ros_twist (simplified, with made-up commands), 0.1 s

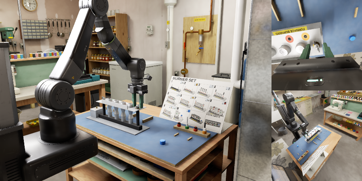R 523 -27 161, 0 0 -100, -5 -100 0, 42. Base. Camera -365 -853 524, 71 67 -22, 68 -73 -2

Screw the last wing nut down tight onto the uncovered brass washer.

twist: {linear: {x: 0.004, y: -0.001, z: -0.002}, angular: {x: 0.00, y: 0.00, z: 0.00}}
gripper: {position: 0.042}
cmd_vel: {linear: {x: 0.000, y: 0.000}, angular: {z: 0.00}}
